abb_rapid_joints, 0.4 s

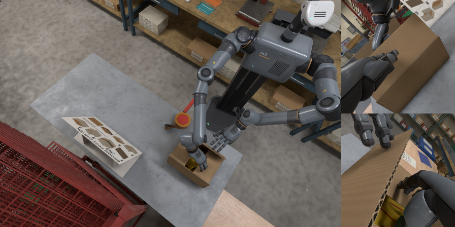R joints 66 33 -65 45 109 -56 -65, 710 -149 110, 6 -3 -100, 28 96 -1, 96, tips 17 -9 122, 29 106 124, 6 108 124, -18 107 121. L joints 102 33 -129 110 14 -42 127, 529 -56 141, 14 -6 -99, -90 41 -15, 29, tips 58 -103 74, 33 -143 96, 6 -155 98, -22 -144 97. Torso joints 739. Base. Camera 1035 -256 1299, -40 -12 -91, -42 90 7
T_ROB_R: MoveAbsJ [66.3,32.9,-65.5,44.5,109.1,-55.7,-65.3], vmax, fine, tool0;
T_ROB_R: g_MoveTo 96.0;
T_ROB_R: Set_thumb [17.4,-9.1,121.9];
T_ROB_R: Set_index [29.0,105.7,123.6];
T_ROB_R: Set_middle [5.6,107.6,124.4];
T_ROB_R: Set_ring [-18.0,106.6,121.1];
T_ROB_L: MoveAbsJ [101.7,33.1,-129.1,109.7,13.7,-42.3,127.5], vmax, fine, tool0;
T_ROB_L: g_MoveTo 29.3;
T_ROB_L: Set_thumb [57.6,-103.1,73.8];
T_ROB_L: Set_index [33.3,-142.9,96.5];
T_ROB_L: Set_middle [5.6,-154.8,98.5];
T_ROB_L: Set_ring [-21.9,-144.5,96.8];
Set_torso [739.3];
Set_base [0.0,0.0,0.0];

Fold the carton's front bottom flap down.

T_ROB_R: MoveAbsJ [66.4,32.1,-65.3,42.8,109.3,-56.4,-66.0], vmax, fine, tool0;
T_ROB_R: Set_thumb [18.7,-8.1,122.7];
T_ROB_R: Set_index [29.4,106.4,123.6];
T_ROB_R: Set_middle [5.6,107.2,124.6];
T_ROB_R: Set_ring [-17.7,107.1,121.3];
T_ROB_L: MoveAbsJ [97.0,31.3,-129.1,103.5,8.1,-41.4,130.0], vmax, fine, tool0;
T_ROB_L: g_MoveTo 28.9;
T_ROB_L: Set_thumb [57.5,-103.2,73.8];
T_ROB_L: Set_index [33.0,-142.3,96.4];
T_ROB_L: Set_middle [5.6,-153.8,99.5];
T_ROB_L: Set_ring [-22.2,-144.6,96.6];
Set_torso [737.6];
